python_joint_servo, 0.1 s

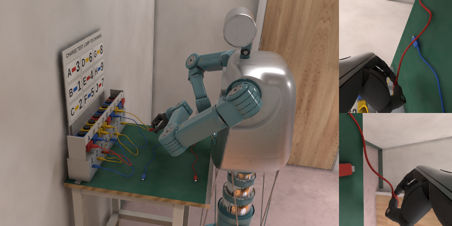R joints 77 43 -130 137 56 -115 155, 187 -333 30, -47 -33 -82, 55 -83 2, 4, tips 18 34 106, 18 60 107, 7 45 62. L joints 55 0 -90 95 -2 -74 17, 444 -121 61, 62 26 -74, -38 92 0, 4, tips 18 -33 106, 18 -59 107, 6 -45 62. Torso joints 318. Base. Camera 155 1277 847, 13 -89 -43, -98 -17 5
right.servo_j([1.344, 0.758, -2.277, 2.383, 0.979, -2.008, 2.703])
right.gripper.move(0.004)
right.move_thumb(0.018, 0.034, 0.106)
right.move_index(0.018, 0.060, 0.107)
right.move_middle(0.007, 0.045, 0.062)
left.servo_j([0.966, -0.008, -1.564, 1.650, -0.038, -1.299, 0.296])
left.gripper.move(0.004)
left.move_thumb(0.018, -0.033, 0.106)
left.move_index(0.018, -0.059, 0.107)
left.move_middle(0.006, -0.045, 0.062)
torso.move(0.318)
base.move(0.000, 0.000, 0.000)

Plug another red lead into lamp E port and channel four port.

right.servo_j([1.426, 0.658, -2.320, 2.369, 0.948, -2.010, 2.600])
right.gripper.move(0.000)
right.move_thumb(0.018, 0.040, 0.103)
right.move_index(0.019, 0.053, 0.103)
right.move_middle(0.007, 0.045, 0.063)
left.servo_j([0.998, 0.069, -1.556, 1.765, 0.004, -1.308, 0.253])
left.gripper.move(0.000)
left.move_thumb(0.019, -0.040, 0.102)
left.move_index(0.020, -0.053, 0.104)
